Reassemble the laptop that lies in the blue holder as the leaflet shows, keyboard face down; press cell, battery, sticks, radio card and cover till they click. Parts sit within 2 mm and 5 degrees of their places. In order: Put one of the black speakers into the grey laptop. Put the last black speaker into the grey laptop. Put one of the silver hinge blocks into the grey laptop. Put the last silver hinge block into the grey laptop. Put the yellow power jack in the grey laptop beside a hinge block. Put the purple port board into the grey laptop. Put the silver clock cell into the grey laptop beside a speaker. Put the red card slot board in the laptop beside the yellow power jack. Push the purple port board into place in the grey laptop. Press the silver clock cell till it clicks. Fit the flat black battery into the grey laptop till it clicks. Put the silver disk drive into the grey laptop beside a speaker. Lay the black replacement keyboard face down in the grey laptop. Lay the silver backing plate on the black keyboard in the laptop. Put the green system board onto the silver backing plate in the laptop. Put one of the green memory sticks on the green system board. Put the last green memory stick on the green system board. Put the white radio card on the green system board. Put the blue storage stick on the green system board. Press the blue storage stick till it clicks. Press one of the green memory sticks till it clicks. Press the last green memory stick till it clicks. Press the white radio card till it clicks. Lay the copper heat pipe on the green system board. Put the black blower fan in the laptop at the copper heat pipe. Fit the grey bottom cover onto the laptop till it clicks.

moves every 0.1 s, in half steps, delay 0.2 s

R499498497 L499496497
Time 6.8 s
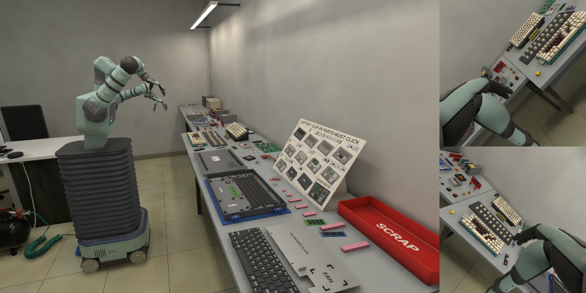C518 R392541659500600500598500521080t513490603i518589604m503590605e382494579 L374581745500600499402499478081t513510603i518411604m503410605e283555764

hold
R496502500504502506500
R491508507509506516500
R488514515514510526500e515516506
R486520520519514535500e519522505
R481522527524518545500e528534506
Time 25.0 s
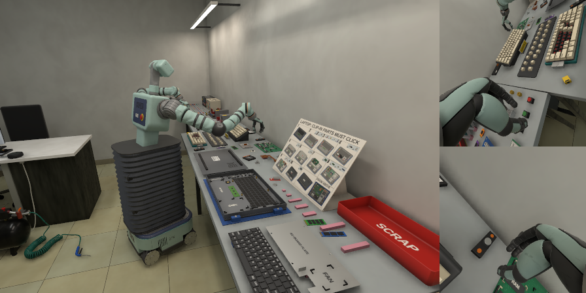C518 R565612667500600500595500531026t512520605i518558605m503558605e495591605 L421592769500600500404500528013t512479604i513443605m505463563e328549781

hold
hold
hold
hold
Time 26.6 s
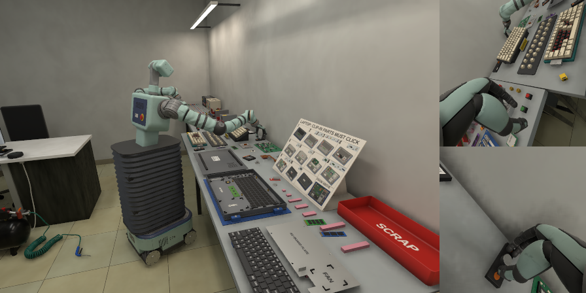C518 R572627676500600500595500532026t512520605i518558605m503558605e495592618 L419592770500600500403500526013t512479604i513443605m505463563e324549779

Rt501504500i500498500m500497500 Lt501503500i500497500
Rt501506500i500496500m500495500
Ri500496500m500495500 Lt500502500
Rt500505500i500496500m500495500
Rt500504500i500496500m500495500
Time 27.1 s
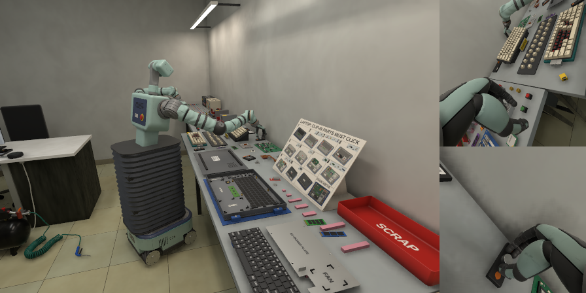C518 R572627676500600500595500532019t513524605i518556605m504555605e495592619 L419592770500600500403500526016t513481604i513440605m505463563e324549779

Rt500504500i500496500m500494500
Rt500499500i500495500m500500499
Rt500503499i500499500m500498499
Rt500507498i500498499m500497499
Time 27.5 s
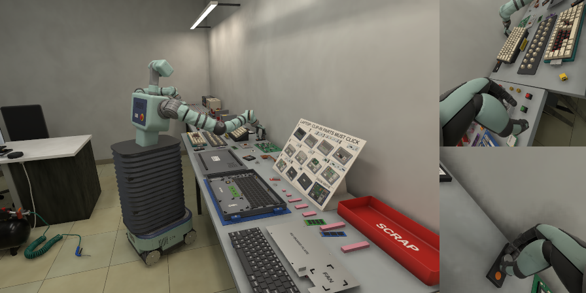C518 R572627677500600500595500532013t513526605i518551606m503552606e495592619 L419592770500600500403500526017t513481604i513440605m505463563e324549779

Rt501510497i500496498m500496499
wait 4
R497496497
R494480493
R486462486
R458462463
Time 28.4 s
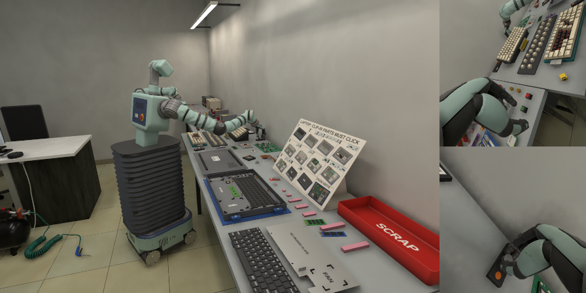C518 R572627676500600500595500532011t513527604i518551605m503551606e495593618 L419592770500600500403500526017t513481604i513440605m505463563e324549779

R438468438500498500500
R457464411499492502500
R488456391499484502500
R516452384499480502500
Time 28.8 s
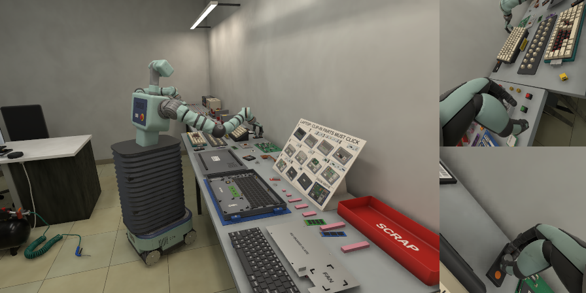C518 R564620669501600500595499533011t513528604i518551605m503551606e493594606 L419592770500600500403500526017t513481604i513440605m505463563e324549779

R535448385499478502500
R540448387500476500500
R540448387500476500500
R537450396500480500500
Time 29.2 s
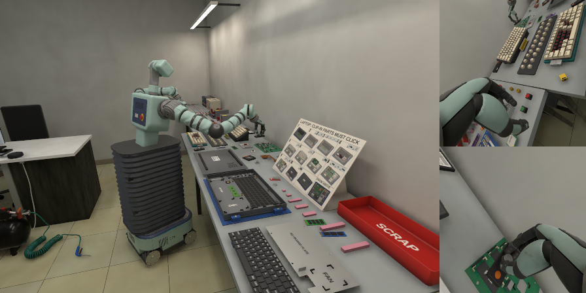C518 R566610644500600500589500546011t513528604i518551605m503551606e491588589 L419592769500600500403500526017t513481604i513440605m505463563e324549779

R530456409500482500500
R522468431498486499500
R515478454498490499500
R507486477
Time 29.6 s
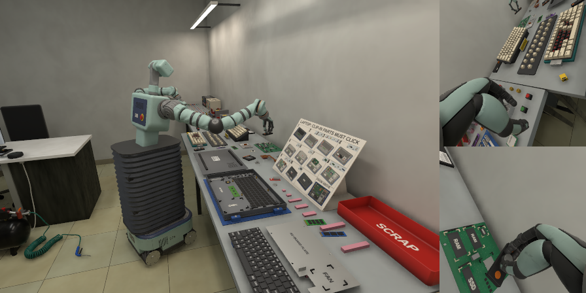C518 R576599620500600501579500561011t513528604i518551605m503551606e492577584 L419592769500600500403500526017t513481604i513440605m505463563e324549779

hold
Rt499508498m501496498
hold
hold
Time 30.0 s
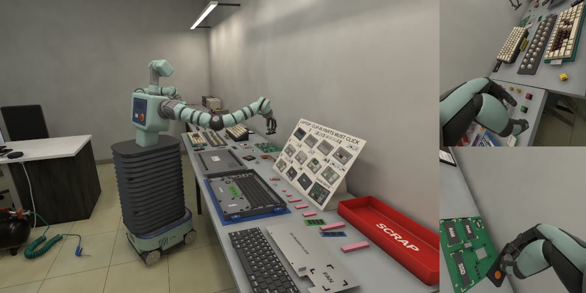C518 R577598615500600500577500563011t513528604i518551605m503551606e493576584 L419592769500600500403500526017t513481604i513440605m505463563e324549779

hold
hold
L497498501
hold
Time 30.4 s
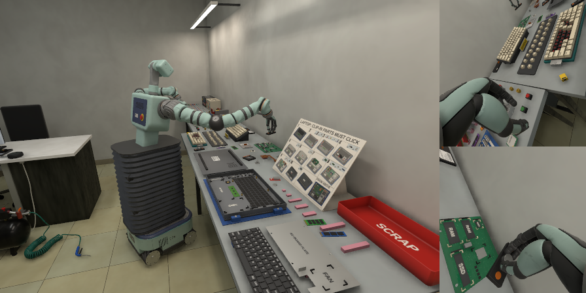C518 R577598615500600500577500563011t513527604i518551605m504551605e493576584 L419592769500600500403500526017t513481604i513440605m505463563e324549779

hold
hold
B498498499
B493494494
B486488488
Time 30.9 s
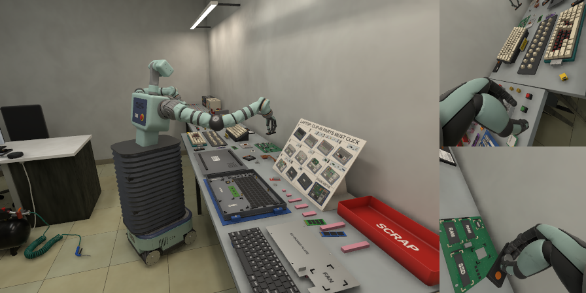C518 R577598615500600500577500563011t513527604i518551605m504551605e493576584 L419592770500600500403500526017t513481604i513440605m505463563e324549779

B479481482
B472474476
Rt501508498i499496499 B466469470
B460465466
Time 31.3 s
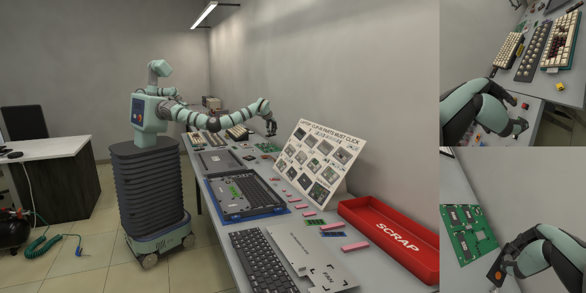C518 R574597597500600500580500560011t513527604i518551605m504551605e489576572 L422592759500600499405500530017t513481604i513440605m505463563e327549773

B456462462
B453460460
B451458458
L496498500 B450457457
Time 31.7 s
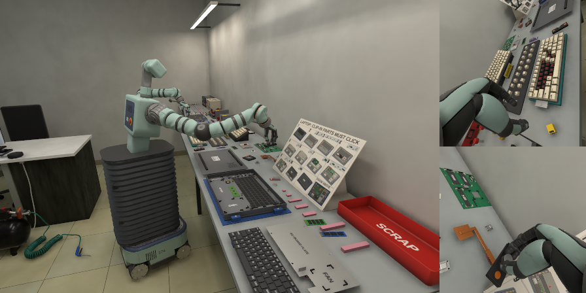C518 R563598551500600500586500551011t513527605i518551605m504551605e477576538 L430592728499600500409500541017t513481604i513440605m505463563e336549755

B450457457
B451458458
B454460460
B458463463
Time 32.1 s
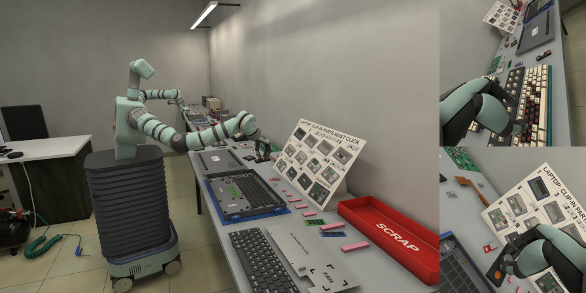C518 R542598497500600500592500539011t513527605i518551605m504551605e455576497 L434592690499600500415500552017t513481604i513440605m505463563e344549730

B462467468
B468471473
B475477478
B481483483
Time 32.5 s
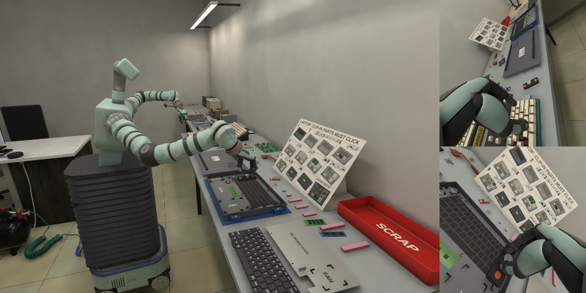C518 R518598452500600501596500528011t513527605i518551605m504551605e428576458 L433591657500600500421500562017t513481604i513440605m505463563e350550704

B488489489
hold
hold
hold
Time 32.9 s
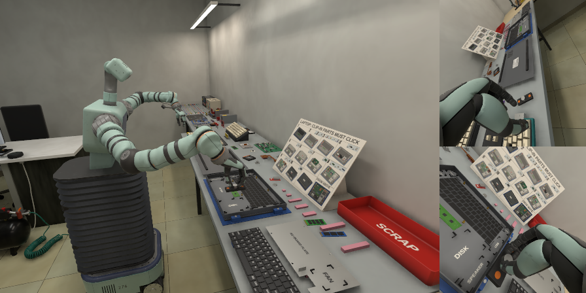C518 R509598439500600501597500524011t513527605i518551605m504551605e421576448 L432591647500600500424500565017t513481604i513440605m505463563e351550697

hold
hold
hold
hold
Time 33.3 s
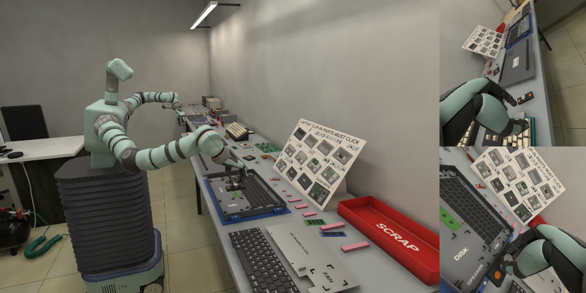C518 R510598440500600500597500524011t513527605i518551605m504551605e420576448 L432592648500600500424500565017t513481604i513440605m505463563e351549697

hold
hold
hold
R496518500
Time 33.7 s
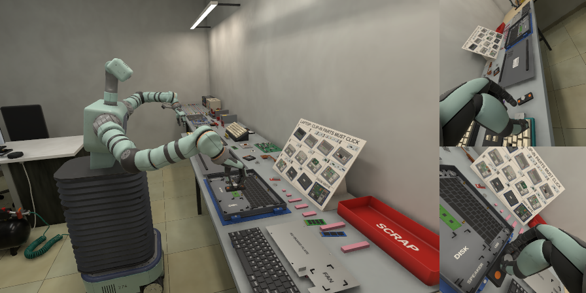C518 R510598440500600500597500524011t513527605i518551605m504551605e420576448 L432592647500600500424500565017t513481604i513440605m505463563e351549697

R496542500
R495562502499500497500
R495574502
R495564502498498499500
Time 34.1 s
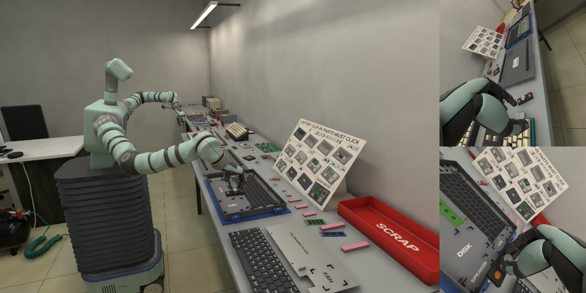C518 R510604440500600500597500524011t513527605i518551605m504551605e420578448 L432592647500600500424500565017t513481604i513440605m505463563e351549697

R495544502
R495520502
hold
R497496501
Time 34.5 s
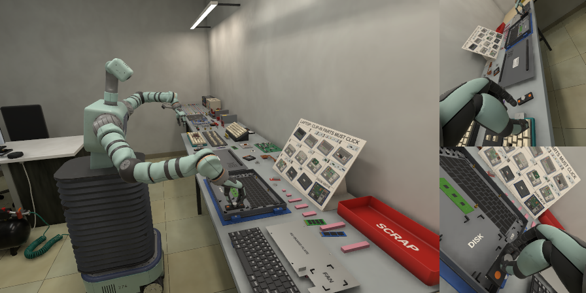C518 R509618440501600499597499525011t513527605i518551605m504551605e417586449 L432592647500600500424500565017t513481604i513440605m505463563e351549697

hold
R498498499
R498510499501496498500
R498522499501494498500
R498524499501494498500
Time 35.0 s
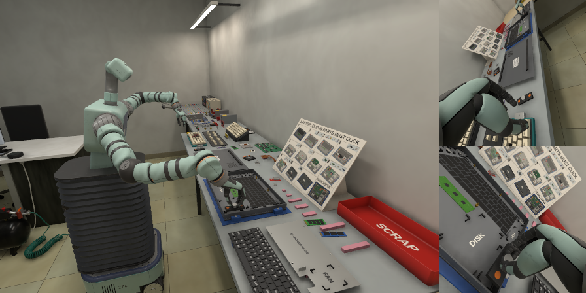C518 R509618440501600499597499526011t513527605i518551605m504551605e417586449 L432592648500600500424500565017t513481604i513440605m505463563e351549697

R497518501
R497510501
Rt499509497m500497499
hold
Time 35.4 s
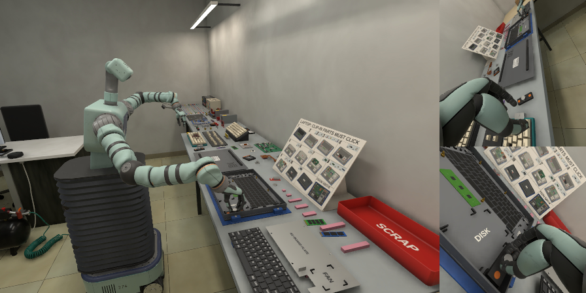C518 R509623440502600500596498529011t514527605i517551605m504551605e417589450 L432592648500600500424500565017t513481604i513440605m505463563e351549697

hold
Rt500506498m500497499
Rt500502500i500499500m500499500
Rt500499500i500501500m500501500
Rt500499500i500501500m500501500
Rt500498500i500502500m500502500
Rt500497500i500503500m500503500
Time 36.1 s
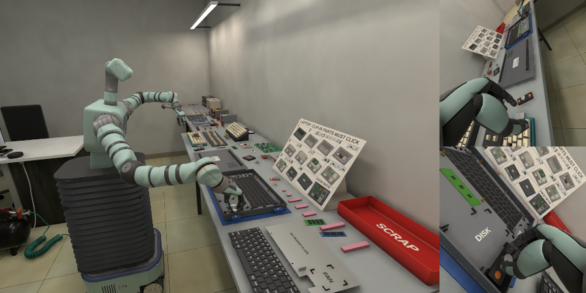C518 R509624440502600500596498529014t513526604i518553605m504553606e417589451 L432592648500600500424500565017t513481604i513440605m505463563e351549697

Rt500495500i500504500m500504500
Rt500495500
Rt500495500
hold
R497494501t500497501m500501500 L497498503500498500500
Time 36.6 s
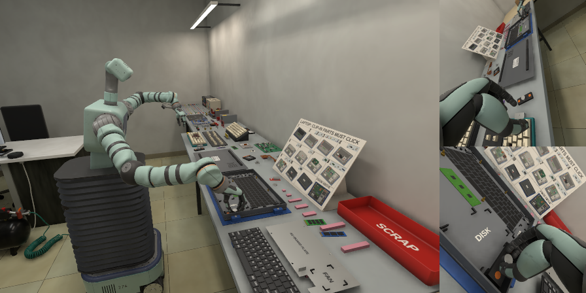C518 R509624440502600500596498529020t513524604i518556605m504556606e417589451 L432592648500600500424500565017t513481604i513440605m505463563e351549697

R497480501 L497502518500490500500
R496464505 L496508539500480500500
R488454532t500501500 L496512562500470500500
R482456566500498500500t500502500 L495518581501460498500
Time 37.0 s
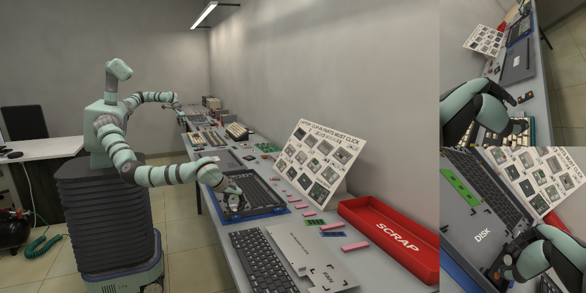C518 R509622440502600500596498529025t513520605i518557605m504557606e417587450 L432593650499600500420500560017t513481604i513440605m505463563e348547697

R475472595500496500500 L494522596501452498500
R470488615500496500500 L495522603500448500500
R468498625502494501500e487522501 L497524606500446500500
R467500627e498522510 L494526607502444501500
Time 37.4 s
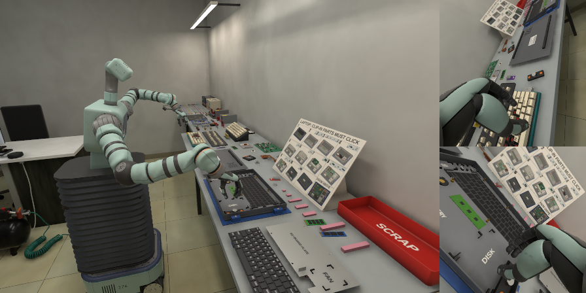C518 R506615453502600499595498530023t513521605i518557605m504557606e413588447 L432597666500600500407500536017t513481604i513440605m505463563e341541695

R467498628501496503500e506516513 L495524605503444499500
R467496628501494503500e517512517 L495522605503446499500
R467498627502494501500e523516524 L495524605501446498500
R467498627502494501500e531516531 L497526606501444498500
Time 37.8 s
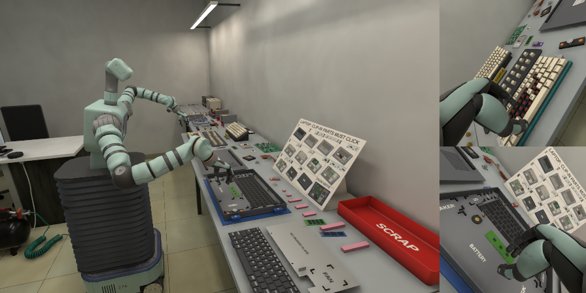C518 R498615484502600499594499533023t513522605i518557605m504557606e412592449 L431603693500600500400500490017t513481604i513440605m505463563e337538694

R467496627502494501500e536516539 L497526606502444501500
R467496627e542518548 L495526603502446501500
R468496625502496501500e547518556 L496522595503450499500
R466498624502494501500e548520565 L498520580503458499500
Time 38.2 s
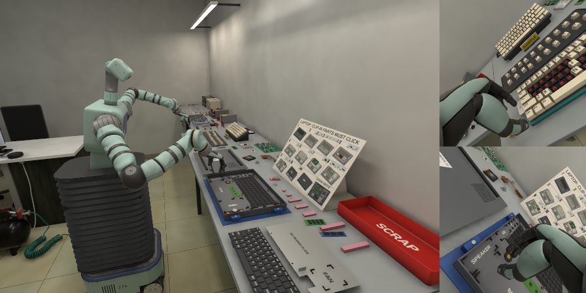C518 R492615509501600499593499537023t513522605i518557605m504557606e417595454 L430609713500600499411499455017t513481604i513440605m505463563e339542695

R467496622502494501500e549518574 L499514559502468501500
R469496623502494501500e548516582 L499508538502478501500
R469496623502494501500e543514589 L497502518503488499500
R468496620502496501500e539512596 L499498504
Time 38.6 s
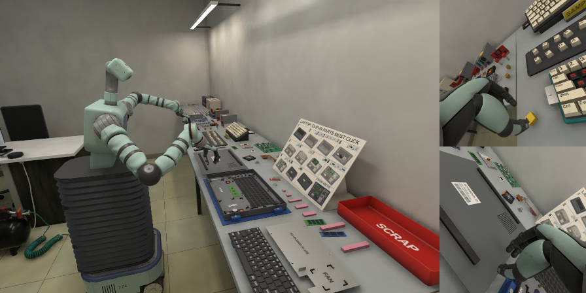C518 R484615541501600499592499540023t513522605i518557605m504557606e430600473 L429614733500600499431499428017t513481604i513440605m505463563e344551697

R465496621502496501500
R467498622502494501500
R469496623
R468496620502496501500
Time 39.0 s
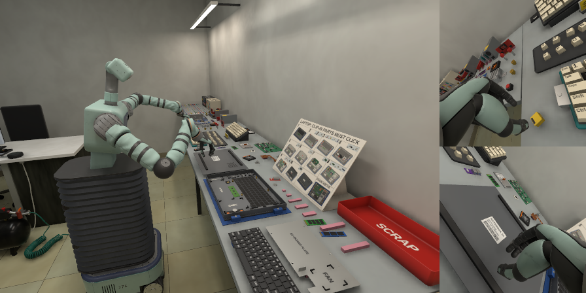C518 R478615565501600499590500543023t513522605i518557605m504557606e437601490 L429615734500600500433500425017t513481604i513440605m505463563e344551697

R468496620503494499500
R468498620503494499500
R468498620502496501500
R468498618502496501500e497454599
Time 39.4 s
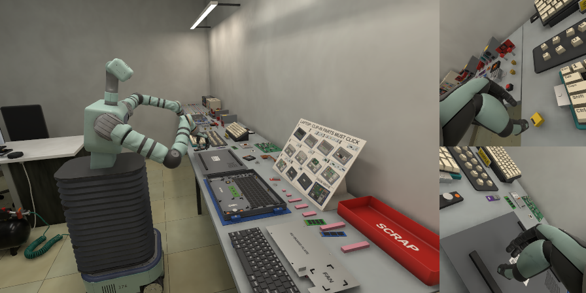C518 R471615593500600499589500546023t513522605i518557605m504557606e440599514 L429615734500600500433500426017t513481604i513440605m505463563e344551697

R472504609503496499500e495450586
R476512593503496499500
R484520566
R491520541502498501500
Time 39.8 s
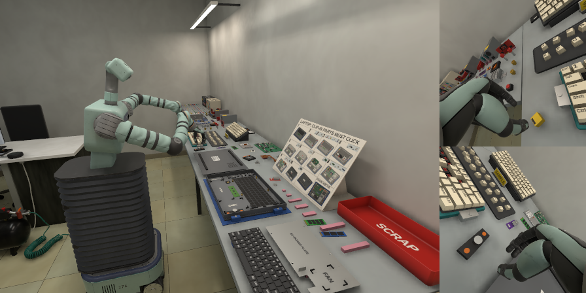C518 R463616622501600499587500549023t513522605i518557605m504557606e437590540 L429615734500600500433500426017t513481604i513440605m505463563e344551697

R496512518
hold
hold
hold
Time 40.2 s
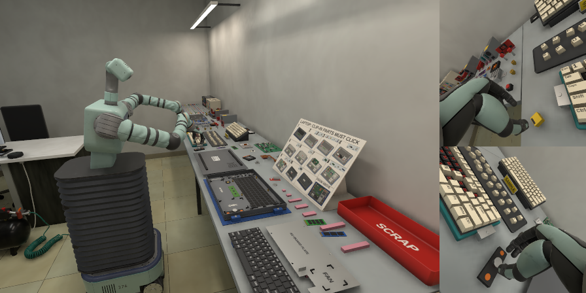C518 R461620631500600499586500550023t513522605i518557605m504557606e434589545 L429615734500600500433500426017t513481604i513440605m505463563e344551697

hold
hold
L500494496
R498496495
hold
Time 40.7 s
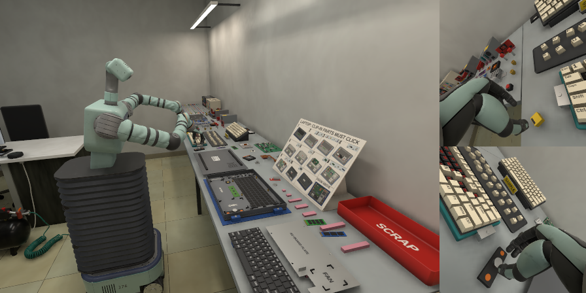C518 R461620631500600500586500550023t513522605i518557605m504557606e434589545 L429615734500600500433500426017t513481604i513440605m505463563e344551697

hold
hold
R503514499t500498500i500502500m500501500
R504530501
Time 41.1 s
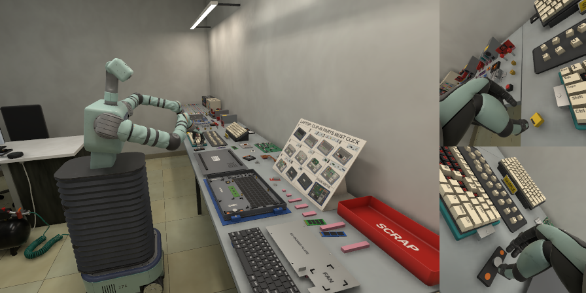C518 R461620630500600500586500550023t513522605i518557605m504557606e434589545 L430614734500600500433500426017t513481604i513440605m505463563e344551697

R502532501
R499528497502500501500
R499514497
R499502497
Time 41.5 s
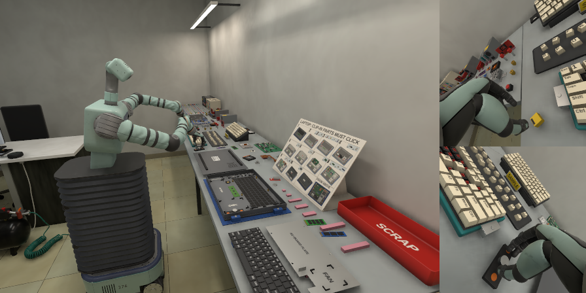C518 R462626631500600500586500550026t513520605i518559605m504558606e433591545 L430614734500600500433500426017t513481604i513440605m505463563e344551697

hold
hold
Rt500504500i500497500m500497500
Rt500506500i500495500m500495500
Ri500495500m500495500
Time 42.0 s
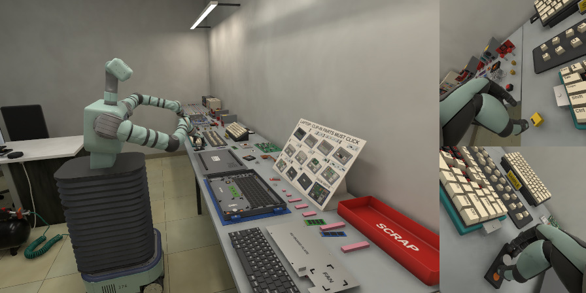C518 R462627631500600500586500550026t513520605i518558605m504558605e433592545 L429614734500600500433500426017t513481604i513440605m505463563e344551697

Rt500507500i500494500m500494500 L499496497
Rt500506500i500494500m500494500
Rt500506500i500494500m500494500
Rt500501500i500499500m500494500
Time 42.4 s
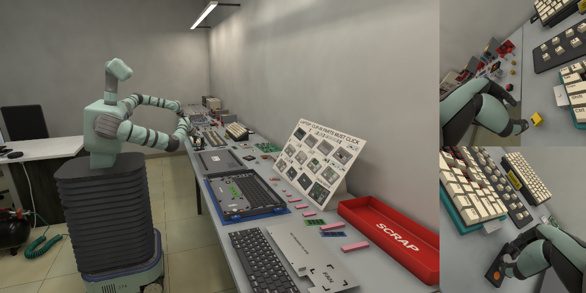C518 R462627631499600500586500550014t513525605i518552606m504551606e433592545 L429614734500600500433500426017t513481604i513440605m505463563e344551697

Rt500506498i500497499m500499499
Rt501510497i500494498m500499498
Rt501512497
Rm500497499
Ri499494498
Rm500497499
hold
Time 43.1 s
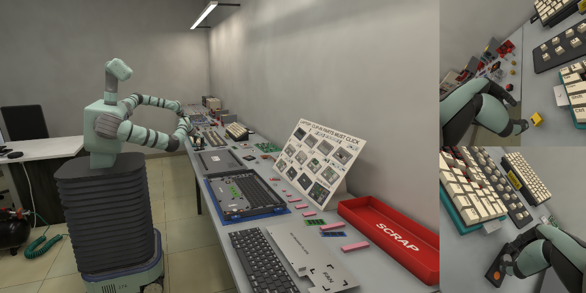C518 R462627631500600500586500550011t513526605i518550606m503549606e433592545 L429614734500600500433500426017t513481604i513440605m505463563e344551697

R500498496
R500482494
R502460490501502498500
R506440468e520486480
R510434440500504500500e529490457 L497494497500500500500
R520454407500506500500e532502431
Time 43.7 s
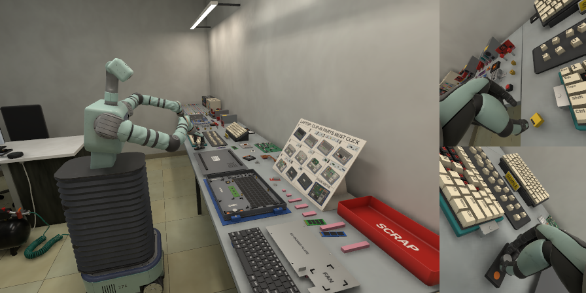C518 R462622629500600500587500550011t513526605i518550606m503549605e436590542 L430615734500600500433500426017t513481604i513440605m505463563e344551697

R527478384500508500500e531512407
R530492375499508502500e522518397
R530498375497508501500e513518396
R528500374497510501500e505514397
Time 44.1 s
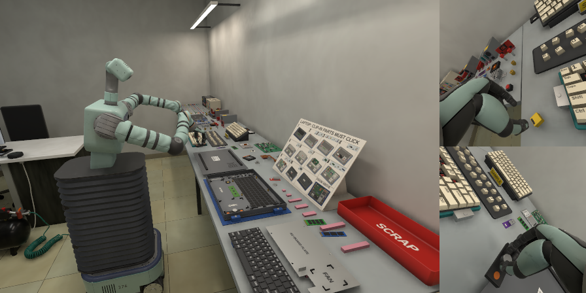C518 R467614612501600501589499546011t513526605i518550606m503549605e441592528 L430614734500600500433500426017t513481604i513440605m505463563e344551697

R528498374499510502500e497508394
R528496374498508499500
R528498374498508499500
R530500375499508502500
